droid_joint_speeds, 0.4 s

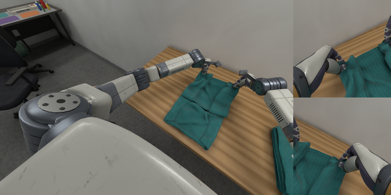R joints 66 18 -65 56 42 -42 44, 792 -90 113, 20 26 -94, 98 1 21, 0, tips 15 39 123, 17 52 124, 7 45 63, -10 43 56, -22 42 51. L joints 59 16 -51 58 33 -47 40, 788 96 111, 21 -26 -94, -98 -1 -21, 0, tips 15 -39 124, 16 -55 125, 7 -46 62, -10 -43 56, -22 -42 51. Torso joints 708. Base. Head 39 54. Camera 107 45 610, 46 37 -81, 63 -78 0

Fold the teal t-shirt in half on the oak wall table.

[0.16, 0.01, -0.03, 0.02, 0.07, -0.06, 0.01, 1.00, 0.000, 0.000, 0.000, 0.000, 0.000, 0.000, 0.000, 0.000, 0.000, 0.000, 0.000, 0.000, 0.000, 0.000, 0.000, 0.14, 0.00, 0.04, 0.02, 0.04, -0.12, -0.05, 1.00, 0.000, 0.000, 0.000, 0.000, 0.000, 0.000, 0.000, 0.000, 0.000, 0.000, 0.000, 0.000, 0.000, 0.000, 0.000, -0.001, 0.000, 0.000, 0.000, 0.00, 0.00]
